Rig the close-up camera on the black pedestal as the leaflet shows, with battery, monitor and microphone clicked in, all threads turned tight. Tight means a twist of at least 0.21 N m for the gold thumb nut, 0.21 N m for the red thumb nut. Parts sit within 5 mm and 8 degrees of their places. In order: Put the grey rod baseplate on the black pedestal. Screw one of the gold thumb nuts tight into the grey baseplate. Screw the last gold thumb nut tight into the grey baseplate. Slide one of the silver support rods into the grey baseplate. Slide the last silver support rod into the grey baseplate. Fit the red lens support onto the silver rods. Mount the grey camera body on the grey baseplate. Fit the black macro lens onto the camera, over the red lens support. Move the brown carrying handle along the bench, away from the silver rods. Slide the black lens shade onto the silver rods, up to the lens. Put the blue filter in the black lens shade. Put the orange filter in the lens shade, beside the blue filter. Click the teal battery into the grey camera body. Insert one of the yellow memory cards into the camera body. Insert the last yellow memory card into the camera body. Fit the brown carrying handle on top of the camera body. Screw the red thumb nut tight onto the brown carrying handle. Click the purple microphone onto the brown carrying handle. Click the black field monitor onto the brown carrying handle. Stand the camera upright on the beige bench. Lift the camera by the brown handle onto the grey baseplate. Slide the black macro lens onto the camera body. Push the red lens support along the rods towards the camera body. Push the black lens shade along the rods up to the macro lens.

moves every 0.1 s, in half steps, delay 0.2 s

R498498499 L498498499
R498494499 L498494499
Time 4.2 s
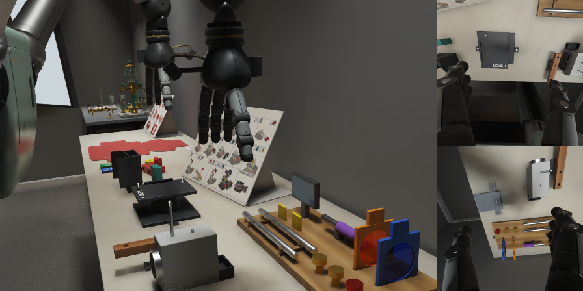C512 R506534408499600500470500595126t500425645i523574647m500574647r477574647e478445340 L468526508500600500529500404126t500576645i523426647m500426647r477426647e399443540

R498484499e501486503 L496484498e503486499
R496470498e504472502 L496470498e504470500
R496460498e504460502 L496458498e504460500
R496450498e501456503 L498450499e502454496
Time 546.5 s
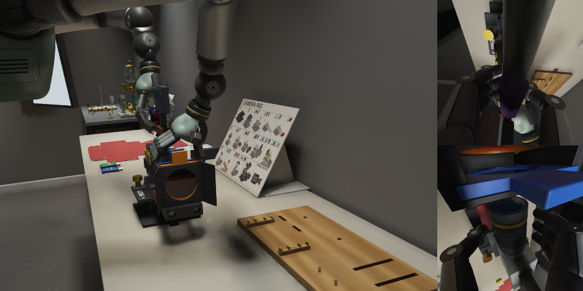C512 R471567499453588504416456469075t500453645i523545647m500545647r477545646e506464431 L461544528512594467593501536019t500520644i523483646m500483646r477483646e409458608

R502500491491504508500
R501500490488504508500
R501500490488504508500
R501500490488504508500
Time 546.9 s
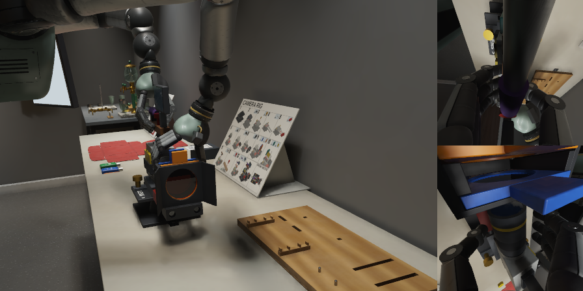C512 R472567497448586500417450474075t500453645i523545647m500545647r477545646e506465433 L461544528512594467593501536019t500520644i523483646m500483646r477483646e409458608

R501498490488504508500
R501498490488504508500
R501500490488504508500
R501500490488504508500
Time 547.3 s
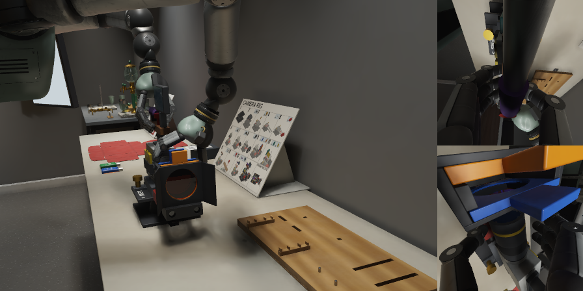C512 R473567494443582494420443481075t500453645i523545647m500545647r477545646e506466436 L461544528512594467593501536019t500520644i523483646m500483646r477483646e409458608

R501500490489502506500
R501500490488502508500
R501500490488502508500
R501500490486504507500
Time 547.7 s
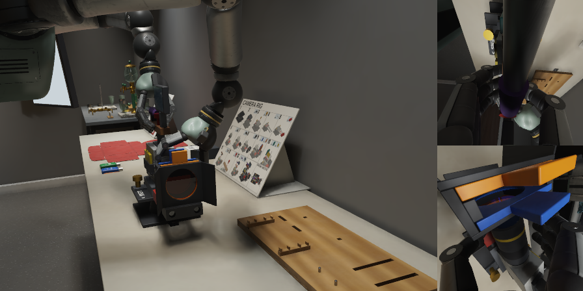C512 R473568492438578488423437488075t500453645i523545647m500545647r477545646e506467440 L461544528512594467593501536019t500520644i523483646m500483646r477483646e409458608

R499502492488504505500
R495504493489502506500
R491504498
R489504501497500500500
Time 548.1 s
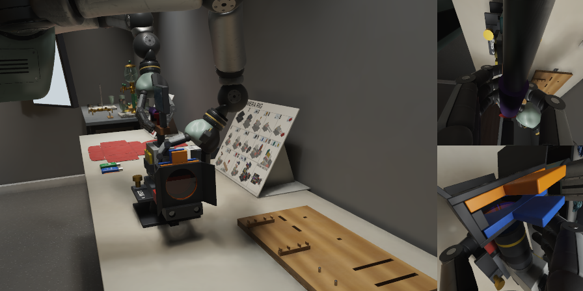C512 R474568490433572482427432497075t500453645i523545647m500545647r477545646e506468444 L461544528512594467593501536019t500520644i523483646m500483646r477483646e409458608

R490506502
R489506504
R489506504
R489504504
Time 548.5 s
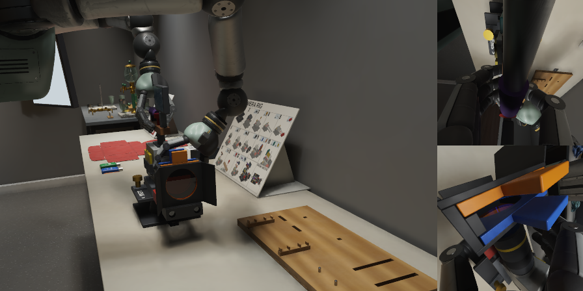C512 R472570490433572481427431498075t500453645i523545647m500545647r477545646e506470445 L461544528512594467593501536019t500520644i523483646m500483646r477483646e409458608

R492504503
R495502503e501496511
R495500506
R493498508
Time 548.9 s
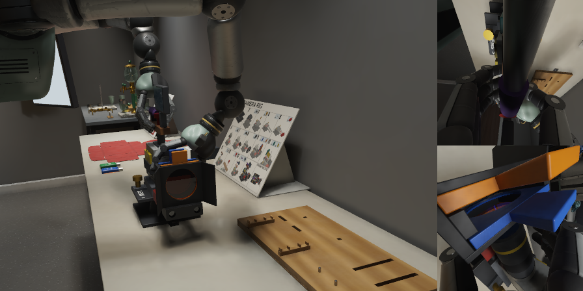C512 R471571491433572481427431498075t500453645i523545647m500545647r477545646e505470446 L461544528512594467593501536019t500520644i523483646m500483646r477483646e409458608

R494498510
R494498510
R494498510
R492498512
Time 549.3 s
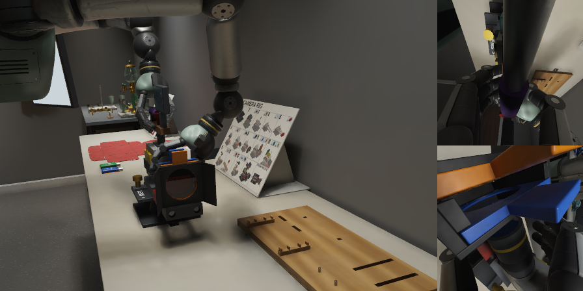C512 R470571493433572481427432498075t500453645i523545647m500545647r477545646e505470448 L461544528512594467593501536019t500520644i523483646m500483646r477483646e409458608

R492500512
R494500513
R495498512t500500501
R495498509
